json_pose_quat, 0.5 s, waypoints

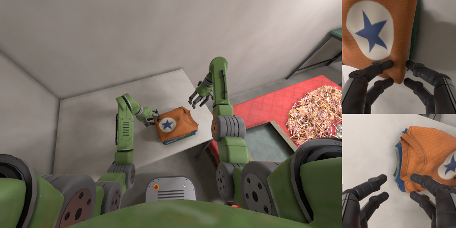R 556 -183 150, -14 27 -95, -43 85 31, 40, tips 18 -28 147, 18 28 147, -18 28 147, -18 -28 147. L 494 80 88, 16 -42 -90, -32 84 -45, 20, tips 19 19 147, 18 -17 146, -18 -17 146, -18 17 146. Base. Head -3 58. Camera 103 -4 772, 53 -3 -85, -5 -100 0
{"right": {"position": [0.556, -0.183, 0.150], "rotation": [0.038, 0.232, -0.960, -0.152], "gripper": 0.040, "thumb": [0.018, -0.028, 0.147], "index": [0.018, 0.028, 0.147], "middle": [-0.018, 0.028, 0.147], "ring": [-0.018, -0.028, 0.147]}, "left": {"position": [0.494, 0.080, 0.088], "rotation": [0.040, -0.176, 0.957, -0.225], "gripper": 0.020, "thumb": [0.019, 0.019, 0.147], "index": [0.018, -0.017, 0.146], "middle": [-0.018, -0.017, 0.146], "ring": [-0.018, 0.017, 0.146]}, "base": [0.000, 0.000, 0.000], "head": [-0.051, 1.011]}

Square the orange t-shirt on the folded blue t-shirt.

{"right": {"position": [0.556, -0.182, 0.149], "rotation": [0.038, 0.233, -0.960, -0.153], "thumb": [0.018, -0.027, 0.147], "index": [0.018, 0.027, 0.147], "middle": [-0.018, 0.027, 0.147], "ring": [-0.018, -0.027, 0.147]}, "left": {"position": [0.489, 0.095, 0.096], "rotation": [0.039, -0.177, 0.957, -0.226], "gripper": 0.033, "thumb": [0.019, 0.025, 0.147], "index": [0.018, -0.025, 0.147], "middle": [-0.018, -0.025, 0.147], "ring": [-0.018, 0.025, 0.147]}, "base": [-0.001, 0.000, 0.000]}
